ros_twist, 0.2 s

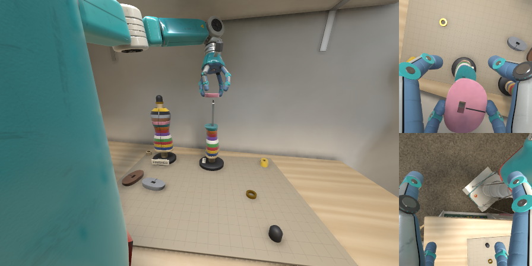R 312 -222 510, -28 -20 -94, -9 98 -19, 126, tips 0 -73 123, 72 0 123, 0 72 123, -72 0 123. L 462 470 327, -15 -27 -95, -94 -27 23, 78, tips 0 46 123, 46 0 123, 0 -46 123, -47 0 123. Base. Head 56 18. Camera 129 77 334, 54 78 -31, 82 -57 0

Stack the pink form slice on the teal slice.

right_twist: {linear: {x: 0.000, y: 0.000, z: 0.000}, angular: {x: 0.00, y: 0.00, z: 0.00}}
right_gripper: {position: 0.126}
right_thumb: {thumb_x: 0.000, thumb_y: 0.000, thumb_z: 0.000}
right_index: {index_x: 0.000, index_y: 0.000, index_z: 0.000}
right_middle: {middle_x: 0.000, middle_y: 0.000, middle_z: 0.000}
right_ring: {ring_x: 0.000, ring_y: 0.000, ring_z: 0.000}
left_twist: {linear: {x: 0.046, y: 0.098, z: 0.018}, angular: {x: -0.09, y: 0.00, z: 0.10}}
left_gripper: {position: 0.063}
left_thumb: {thumb_x: 0.000, thumb_y: 0.000, thumb_z: 0.000}
left_index: {index_x: 0.000, index_y: 0.000, index_z: 0.000}
left_middle: {middle_x: 0.000, middle_y: 0.000, middle_z: 0.000}
left_ring: {ring_x: 0.000, ring_y: 0.000, ring_z: 0.000}
cmd_vel: {linear: {x: 0.000, y: 0.000}, angular: {z: 0.00}}
head: {pan: 0.00, tilt: 0.00}
